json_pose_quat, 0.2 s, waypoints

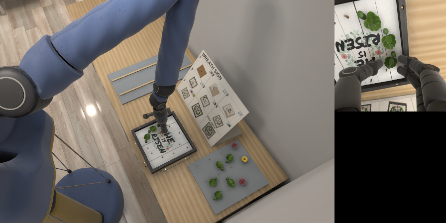R 236 -625 56, 6 -4 -100, 99 14 6, 35, tips 0 -29 177, 15 28 178, -15 28 178. Base. Camera -342 -615 1187, 50 -3 -87, -9 -100 -2
{"arm": {"position": [0.236, -0.625, 0.056], "rotation": [0.037, 0.656, 0.754, 0.005], "gripper": 0.035, "thumb": [0.000, -0.029, 0.177], "index": [0.015, 0.028, 0.178], "middle": [-0.015, 0.028, 0.178]}, "base": [0.000, 0.000, 0.000]}

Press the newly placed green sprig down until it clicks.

{"arm": {"position": [0.236, -0.625, 0.066], "rotation": [0.037, 0.655, 0.755, 0.005], "thumb": [0.000, -0.028, 0.177]}, "base": [0.000, 0.000, -0.001]}
